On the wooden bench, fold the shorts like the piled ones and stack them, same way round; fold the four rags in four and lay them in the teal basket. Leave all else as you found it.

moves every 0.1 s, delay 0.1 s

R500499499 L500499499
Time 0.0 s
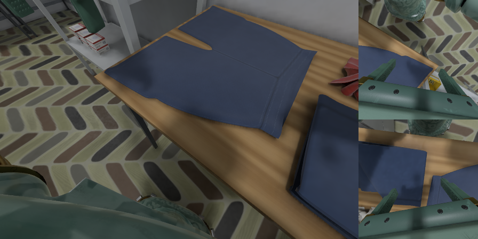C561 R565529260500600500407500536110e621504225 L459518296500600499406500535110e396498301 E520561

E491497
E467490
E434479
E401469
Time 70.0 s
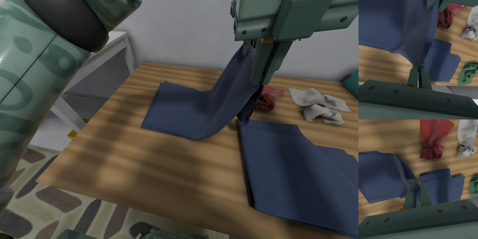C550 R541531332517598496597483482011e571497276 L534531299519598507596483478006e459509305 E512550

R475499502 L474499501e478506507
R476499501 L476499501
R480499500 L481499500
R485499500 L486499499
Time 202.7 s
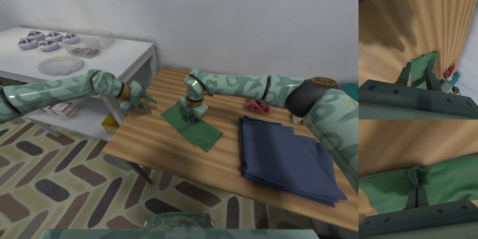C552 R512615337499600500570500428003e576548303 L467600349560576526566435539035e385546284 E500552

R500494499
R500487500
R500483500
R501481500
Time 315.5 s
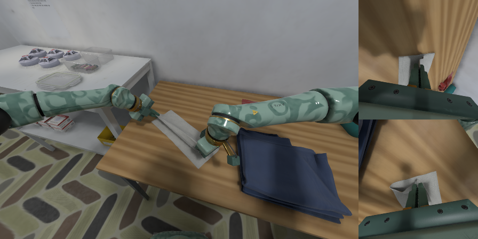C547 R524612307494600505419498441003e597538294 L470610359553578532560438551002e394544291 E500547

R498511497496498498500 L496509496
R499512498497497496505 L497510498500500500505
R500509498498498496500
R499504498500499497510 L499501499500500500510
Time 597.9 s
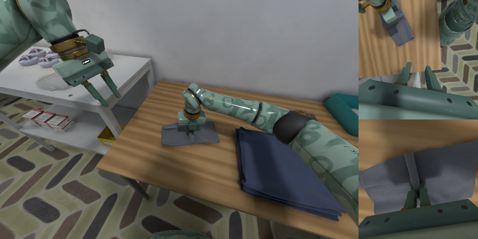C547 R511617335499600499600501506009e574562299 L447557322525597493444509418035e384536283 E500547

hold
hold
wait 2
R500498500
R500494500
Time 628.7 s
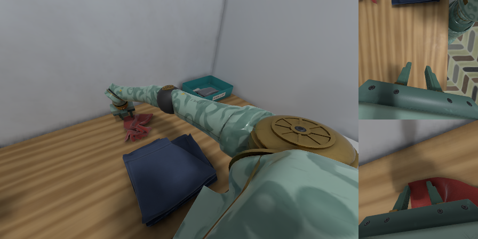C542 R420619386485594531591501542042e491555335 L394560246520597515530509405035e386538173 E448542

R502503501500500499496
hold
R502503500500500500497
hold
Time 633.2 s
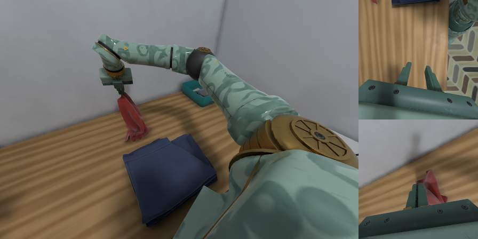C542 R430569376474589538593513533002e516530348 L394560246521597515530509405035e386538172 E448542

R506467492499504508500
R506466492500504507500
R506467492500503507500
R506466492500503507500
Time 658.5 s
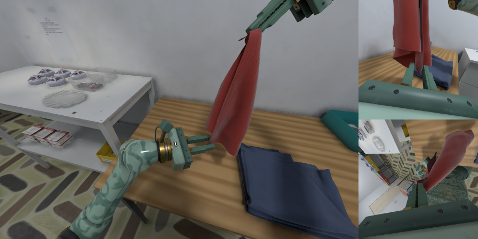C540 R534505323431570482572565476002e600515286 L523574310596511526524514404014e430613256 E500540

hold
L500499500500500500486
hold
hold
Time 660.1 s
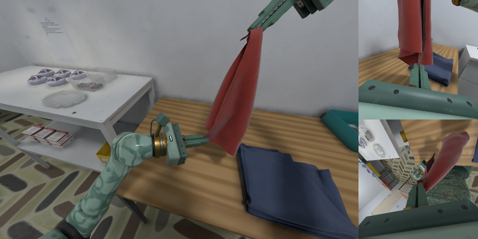C540 R536504324435575489573559467002e600513285 L518571312595520525522515404002e425608263 E500540

R505499504500511493500 L481489506499501510500
R505500504499511493500 L481488507498501510500
R505500504499511492500 L482488507498501510500
R505500503499511492500 L482487507499501510500
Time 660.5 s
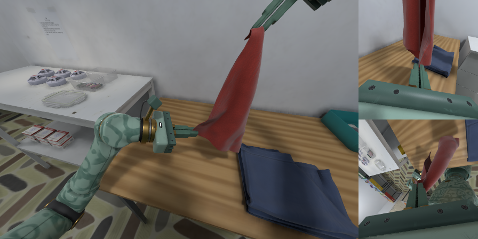C540 R538504326441581497573552456002e600510284 L510567315591533523519515403002e419602272 E500540

R504501503499511493500 L482487507499501510500
R504502503499511493500 L483488507499501510500
R504503503499511492500 L484489507498501510500
R503503503499511492500 L484488507498501510500
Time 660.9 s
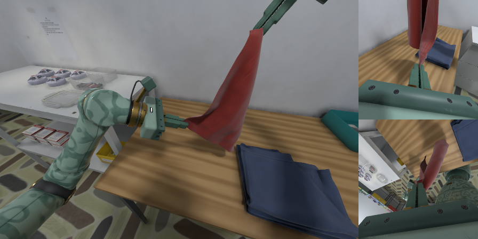C540 R540505327451587505570543443002e599507282 L503561318586547522516516403002e413590281 E500540

R503503503499511493500 L484488508499501510500
R503505503499512493500 L484488508499501510500
R503505503500512493500 L484488507499500510500
R502506503500511493500 L485488507499500509500
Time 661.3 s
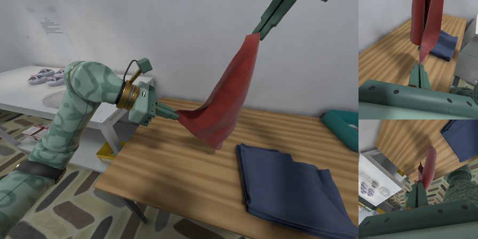C540 R541507329462592511563534430002e598504281 L496556322578560519512516402002e408577288 E500540

R502506503499511493500 L485488507499501510500
R502507503499511492500 L485489507499501510500e497473509
R501507503499511492500 L485489507498501510500
R501509503499511493500 L485489508498501510500
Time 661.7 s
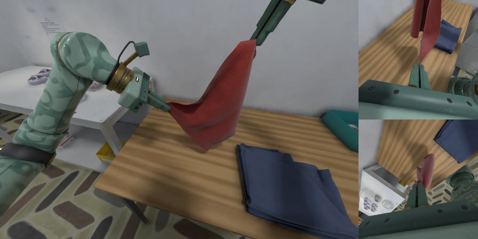C540 R542511331475596515554527420002e596502281 L489551325569571518509516402002e405565292 E500540

R501509503499511493500 L486489508499500510500
R501510502499511493500 L487489508499500510500
R500510502499511492500 L487489507499501510500
R500511503499511492500 L486490507499501510500
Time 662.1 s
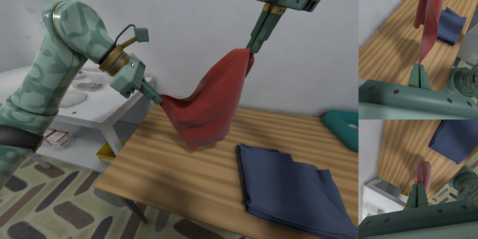C540 R542515332488598517542520411002e594501282 L483547329557581515506514401002e404552295 E500540

R500511503499511493500 L487491508499501510500
R499512502499511493500 L487490508499501510500
R499513503499511493500 L488489508499500510500
R498513502499511493500 L488489508499500510500
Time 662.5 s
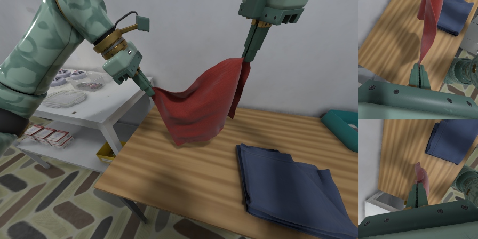C540 R542521334502599516528514405002e590499283 L477542332545588513503513401002e404540295 E500540

R498513502499511493500 L489490508499501510500
R498514503500511493500 L489490508499501510500
R497514503499512493500 L490490508499501510500
R497514502499511493500e485496504 L491491507499501510500
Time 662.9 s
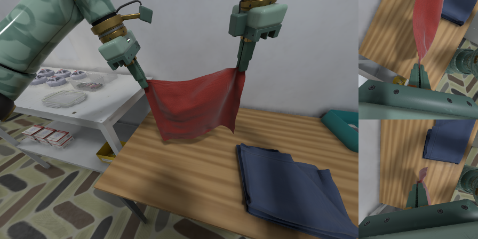C540 R541527336515598513513511401002e585499285 L472538336531594510500511401002e406528295 E500540

R497514502500510493500e485495503 L491490507499501510500
R497511501500509494500e487498503 L492491506499500508500
R497508501499507496500e489498502 L495494504500500506500
R499504501 L497497502
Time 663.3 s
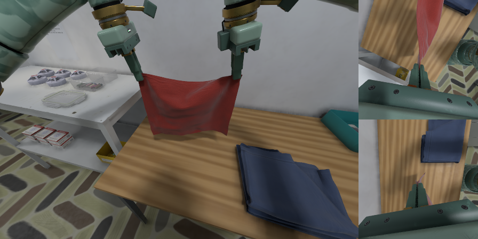C540 R539533337527596508498508400002e578498287 L469534339518598508498509400002e411517294 E500540

hold
R500500499
hold
hold
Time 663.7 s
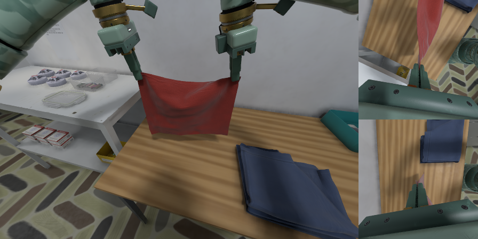C540 R539534337527596507498508400002e578498287 L468534340518598509498509400002e411516294 E500540

hold
hold
hold
hold
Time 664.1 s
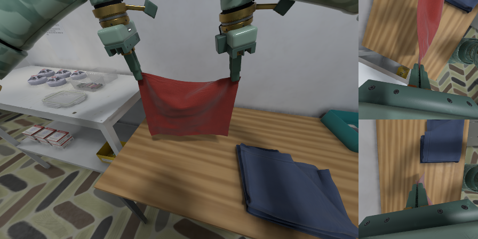C540 R539534337527596508498508400002e578498287 L468534339518598509498509400002e411516294 E500540

R500499499
hold
hold
hold
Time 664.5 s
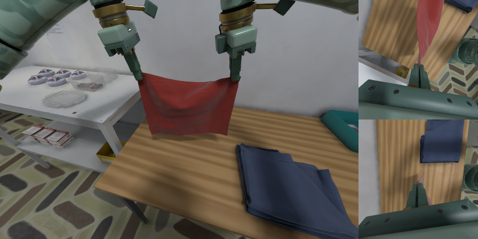C540 R539534337527596508498508400002e578498287 L468534339518598509498509400002e411516294 E500540

hold
hold
hold
hold
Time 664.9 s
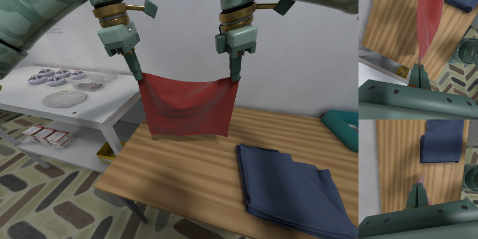C540 R539534337527596508498508400002e578498287 L468534339518598509498509400002e411516294 E500540

hold
hold
hold
hold
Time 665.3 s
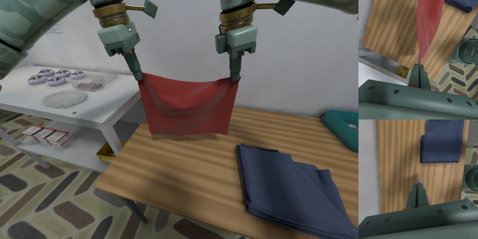C540 R539534337527596508498508400002e578498287 L468534339518598509498509400002e411516294 E500540

R500502501 L500501501
R501505503 L500504503
R501508506501500499500 L500508506500500501500
R502510507 L499510507
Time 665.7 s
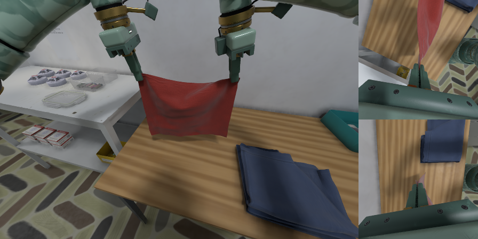C540 R539535338528596508498509400002e578499288 L468536341518598509498509400002e411517294 E500540

R501512508 L499510508501500501500
R501512508501500500500 L499510508
R501511508 L500510508501500501500
R502511508501500500500 L499511508
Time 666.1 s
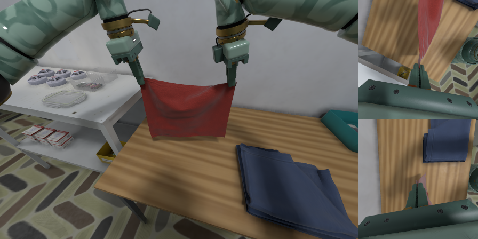C540 R540541342528595509498510400002e578502290 L468541344516598509498510401002e412519295 E500540

R502512508501500499500 L499510508501500501500
R502512508501500499500 L499510508
R501511508 L499510508501500501500
R501510507501500500500 L500510508
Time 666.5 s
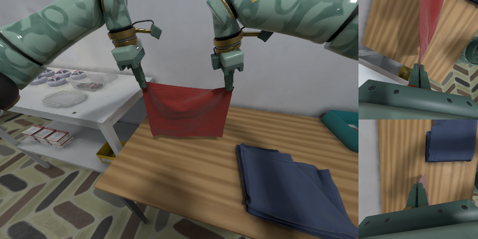C540 R540546346529595510498511401002e577506292 L468545348515598510498511401002e413522296 E500540

R501509505 L500508506501500500500
R501506504501500500500 L500506504501500500500
hold
R500500500
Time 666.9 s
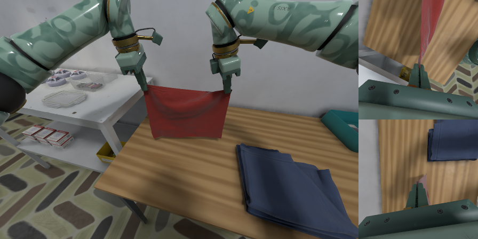C540 R541550348529595511498512401002e577509293 L468549351514598511498512401002e413524297 E500540

hold
hold
hold
hold
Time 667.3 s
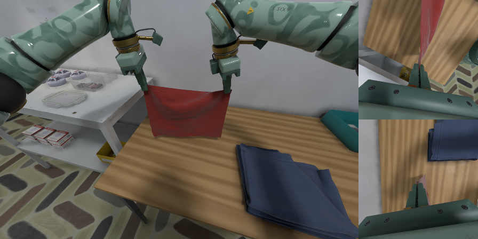C540 R541550349529595511498512401002e577509293 L468549351514598511498512401002e413524297 E500540

hold
hold
hold
hold
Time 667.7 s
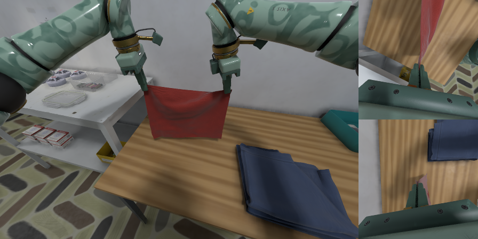C540 R541550348529595511498512401002e577509293 L468549351514598511498512401002e413524297 E500540

hold
hold
hold
hold
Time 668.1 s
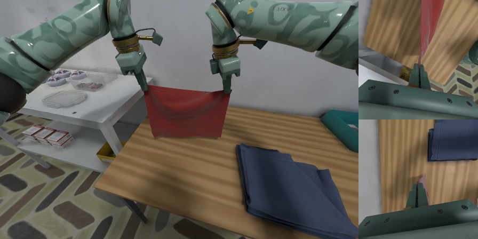C540 R541550348529595511498512401002e577509293 L468549351514598511498512401002e413524297 E500540

hold
hold
hold
hold
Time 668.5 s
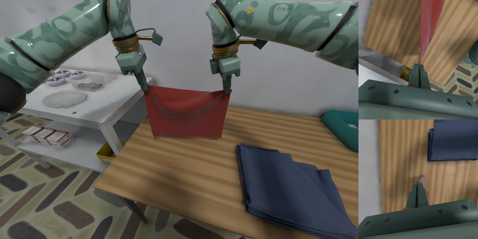C540 R541550348529595511498512401002e577509293 L468549351514598511498512401002e413524297 E500540

hold
hold
hold
hold
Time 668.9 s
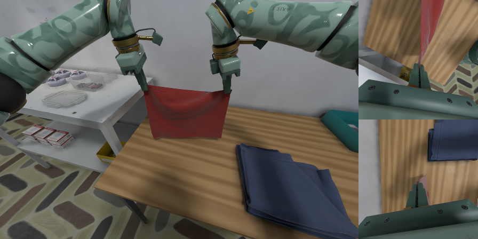C540 R541550348529595511498512401002e577509293 L468549351514598511498512401002e413524297 E500540

hold
R500505499 L500503499500501501500
R500510499 L500506499500500502500e503505503
R500515499499500500500 L500511500499500504500
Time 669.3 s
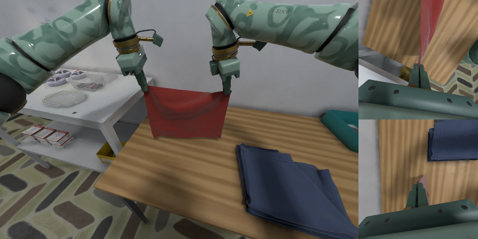C540 R541551349529595511498512401002e578509294 L468550351513598511497512401002e414524297 E500540

R500518498498500500500 L500514499499500504500
R500519493 L500515493
R499517487 L499516487
R499514483501500500500 L499513483
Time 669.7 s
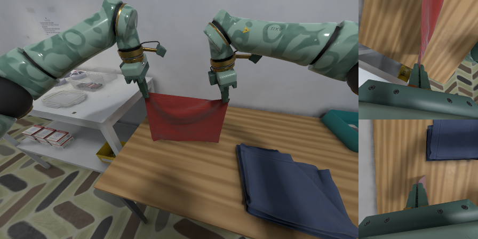C540 R541559347530595509498510401002e579514295 L468556349509599511497511401002e413527298 E500540

R499511482 L499511482501500500500
R499510480501500501500 L500510480
R499510479 L500509479501501500500
R500510479501500500500 L499509479502500500500
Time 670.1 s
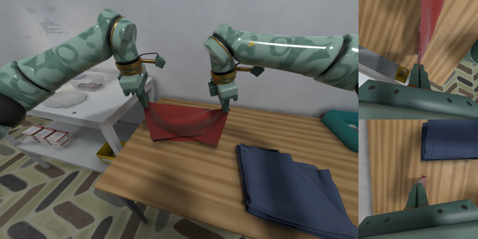C540 R540564339529595512498513401002e585517294 L467562341509599512498513401002e407532296 E500540

R499510480502500500500 L499511480
R499512480 L499512481501500500500
R499513482501500500500 L500512482
R499514482 L500513482501501500500
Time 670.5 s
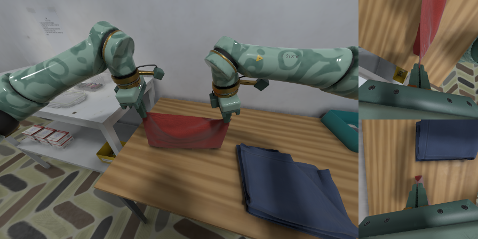C540 R540570331529595514499515401002e590520293 L467567333509598515498515401002e402537294 E500540

R499514482501500500500 L500514482e492516496
R499513482 L499514483501500500500
R499513483501500500500 L500513483501500500500
R500514483 L500514483
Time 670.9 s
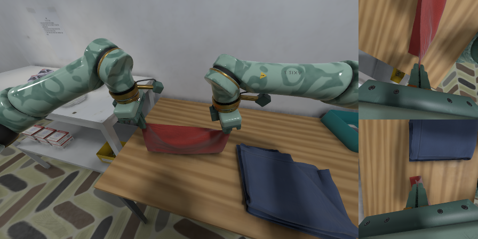C540 R540576323530594516499517401002e593524293 L467573326509598517497517401002e399543293 E500540

R500514482 L500514483
R499513483 L499513483
R499514482 L499514482
R499514482 L499514482
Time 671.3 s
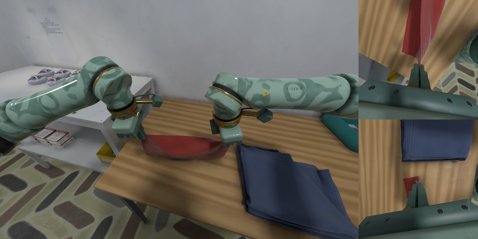C540 R540582316530594516499518402002e595528293 L466579319509598517497517402002e396547291 E500540

R499515482 L500514483
R500514484499499500500 L500514484
R500514484 L500515483
R499514483499500500500 L500515483499500500500
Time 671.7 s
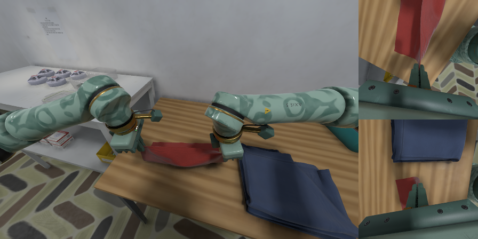C540 R540589309530594516500517401002e595533293 L466586311509598517497517402002e394552289 E500540

R499515483498501500500 L499515484498500500500
R500516484 L499515484
R500515485498500501500 L500514485498500500500
R499511487 L500511488
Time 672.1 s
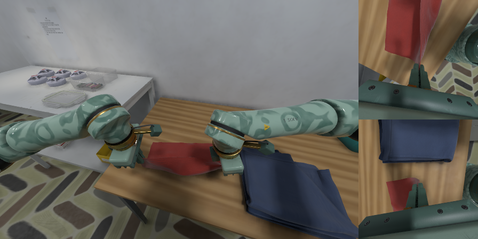C540 R539596302530594514499515401002e595538294 L466593304509599515497515401002e392556287 E500540

R500508491499500500500 L500509491
R500504495 L499505495
hold
L500499499
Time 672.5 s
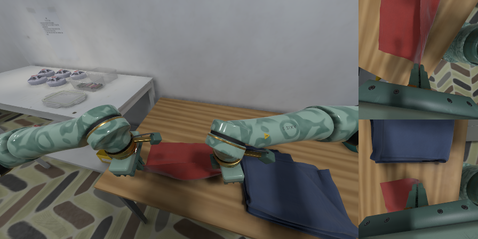C540 R539599299530595513499514401002e595541294 L466596302509599514498514401002e391559286 E500540

hold
hold
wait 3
R500498503499501500500 L500498503498501500500
R500496508 L500496507497501500500
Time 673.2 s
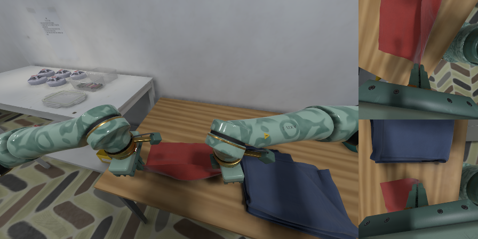C540 R539599299530595513499514401002e595541294 L466596301509599514498514401002e391559286 E500540

R501494513498500500500 L500494512496500501500e505498505
R501493516496500500500 L500494514495500502500
R501493518496501500500 L500495516494500502500
R501494518497501500500 L499496517494500501500
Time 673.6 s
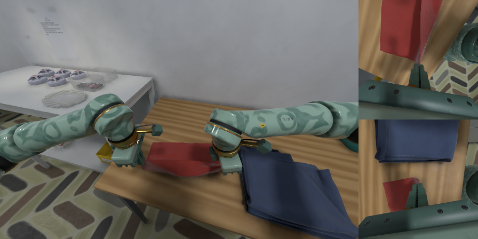C540 R539596304530595508498509400002e596539294 L466594306507599507497508400002e393557287 E500540

R501496518497501500500 L499497517495500501500
R501498518496501500500 L499498517495500502500
R501500519496501500500 L500500518493501501500
R502501519495500499500 L500502518492501500500
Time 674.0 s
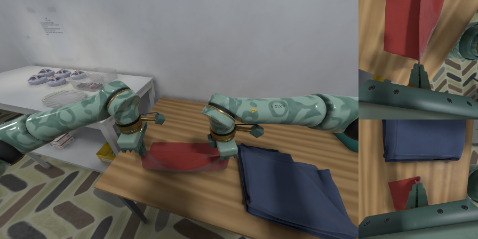C540 R540595312530596502497503400002e594538294 L466592314505600498497499400002e397554290 E500540

R502502518495500499500 L499504518493500501500
R501502518496501499500 L499504519493500501500
R501503518497501500500 L500505518493500500500
R501505517497501500500 L499506517493500500500
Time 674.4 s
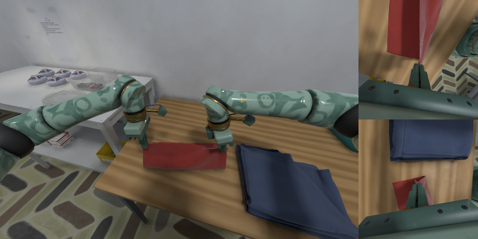C540 R540596320531595495496496400002e591537296 L465594322504599486496486401002e402552294 E500540

R501507516497500500500 L499508515493500500500
R502508516 L500510515494500500500
R501510516499500500500 L500512515494500501500
R501512515 L499512514494501501500
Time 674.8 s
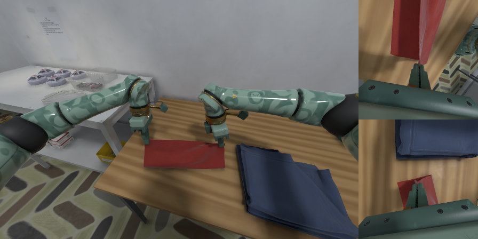C540 R541599328530595490495491400002e587538297 L465598329505597475496476403002e408551296 E500540

R501513514 L499512513493501500500
R501513513 L500513512493500500500
R501513512502500500500 L500514511493500501500
R500514511503500500500 L500515510493500501500
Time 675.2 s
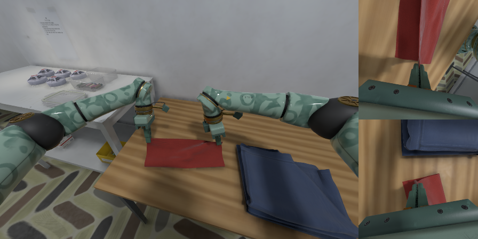C540 R541604334530595489495490401002e584541299 L465603335504594465496465406002e416551299 E500540

R500515510503500500500 L500515509494500500500
R500515509503499500500 L499516508495500500500
R500515507504499500500 L500516507496500501500
R500515506505499500500 L500516506498501501500
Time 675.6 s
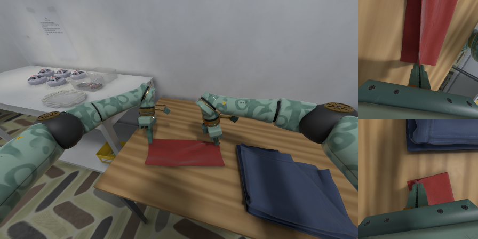C540 R541611339530595493496494400002e582546299 L465610340504590456496456410002e427553302 E500540

R500512505504499500500 L500514505499501500500
R500508503503500500500 L500510503499500500500
L500505501
R500500500
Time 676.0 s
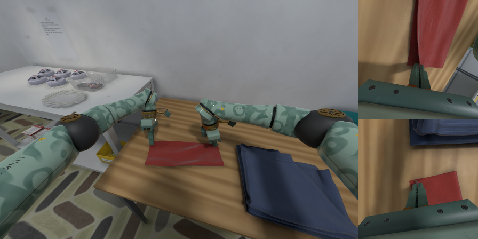C540 R541617341531595499496500400002e581549299 L465616342504588453496453412002e435555302 E500540

hold
hold
hold
R500500500500500500510 L500499499500500500510
R500500501 L500499499500500500508
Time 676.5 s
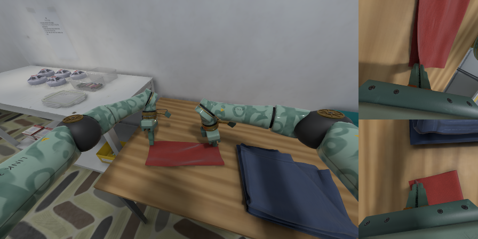C540 R541617342531595499496500400002e581549299 L465617342503588453496454412003e436555302 E500540

R500500503 L500499500501500500500
R501500504500500500509 L500499500502500500505
R501501503 L500499500503500500500
R501501503500499500504 L500499500503500500503
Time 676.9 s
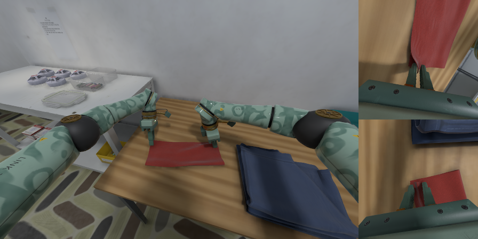C540 R541617343531595499496500400021e581550299 L465617342503589455496455411015e434555302 E500540

R500500503
R500500502 L500499499501500500500
hold
hold
